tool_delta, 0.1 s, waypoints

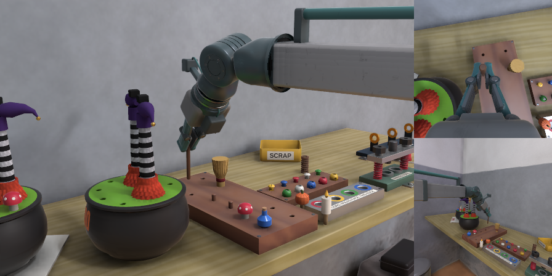R -44 231 886, -34 74 59, 87 0 50, 6. Camera 1152, -1 24 97, 100 3 0

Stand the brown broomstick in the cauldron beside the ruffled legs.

R494451428505500493494
